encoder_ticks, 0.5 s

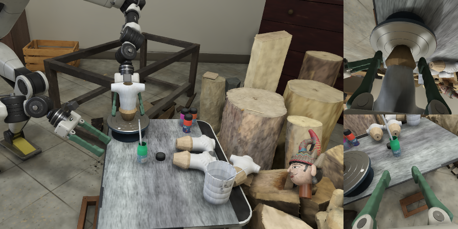R joints 69 7 -76 87 29 -41 25, 653 117 54, 74 43 -52, 50 -86 0, 60. L joints 84 69 -72 118 -26 -23 -110, 602 297 98, 46 -41 -79, 66 76 0, 100. Torso joints 18. Camera 1297 -396 646, -50 72 -49, 79 60 8
2831,2125,1182,3037,2376,1579,2336,60,3003,2832,1234,3395,1754,1786,793,100,18

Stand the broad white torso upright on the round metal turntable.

2831,2125,1182,3037,2377,1579,2336,60,3006,2860,1242,3424,1744,1790,809,100,18
